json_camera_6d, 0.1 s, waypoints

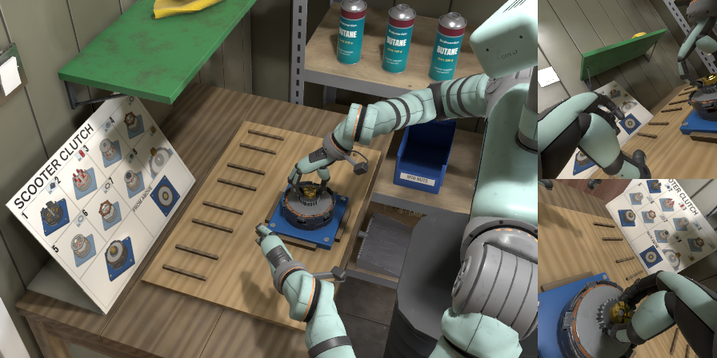R 90 26 1359, 2 73 69, -100 0 3, 32, tips 13 17 105, 20 62 105, 5 61 105. L 2 139 1213, -15 13 98, 55 84 -2, 33, tips 13 -8 92, 13 -70 92, 6 -37 62. Base. Camera 1043, 0 -73 -68
{"right": {"position": [0.090, 0.026, 1.359], "rotation": [-0.023, 0.688, -0.726, -1.000, -0.005, 0.028], "gripper": 0.032, "thumb": [0.013, 0.017, 0.105], "index": [0.020, 0.062, 0.105], "middle": [0.005, 0.061, 0.105]}, "left": {"position": [0.002, 0.139, 1.213], "rotation": [0.823, -0.535, 0.194, 0.549, 0.836, -0.023], "gripper": 0.033, "thumb": [0.013, -0.008, 0.092], "index": [0.013, -0.070, 0.092], "middle": [0.006, -0.037, 0.062]}, "base": [0.000, 0.000, 0.000]}

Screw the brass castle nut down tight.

{"right": {"position": [0.088, 0.024, 1.357], "rotation": [0.762, 0.436, -0.479, -0.648, 0.519, -0.558], "gripper": 0.032, "thumb": [0.012, 0.016, 0.105], "index": [0.020, 0.061, 0.105], "middle": [0.005, 0.060, 0.105]}, "left": {"position": [0.002, 0.140, 1.212], "rotation": [0.829, -0.523, 0.198, 0.539, 0.842, -0.031], "gripper": 0.033, "thumb": [0.013, -0.007, 0.092], "index": [0.013, -0.070, 0.092], "middle": [0.006, -0.037, 0.062]}, "base": [0.000, 0.000, 0.000]}
